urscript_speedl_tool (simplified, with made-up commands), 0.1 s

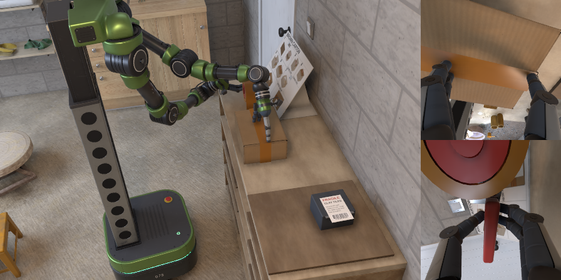R 93 1057 1815, 100 6 5, -6 99 11, 16, tips 0 -17 145, 12 19 147, -12 15 146. L 138 1075 1439, -4 100 0, 24 1 -97, 126, tips 0 75 145, 12 -75 146, -12 -75 147. Base. Camera 1193, -5 61 79, 100 8 0

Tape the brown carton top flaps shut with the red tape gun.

right: speedl(in_tool([0.000, 0.000, 0.000, 0.00, 0.00, 0.00]), a=5)
right: rq_move(252)
right: set_thumb([0.000, 0.000, 0.000])
right: set_index([0.000, 0.000, 0.000])
right: set_middle([0.000, 0.000, 0.000])
left: speedl(in_tool([0.000, 0.000, 0.000, 0.00, 0.00, 0.00]), a=5)
left: rq_move(18)
left: set_thumb([0.000, 0.000, 0.000])
left: set_index([0.000, 0.000, 0.000])
left: set_middle([0.000, 0.000, 0.000])
set_base([0.000, 0.000, 0.00])
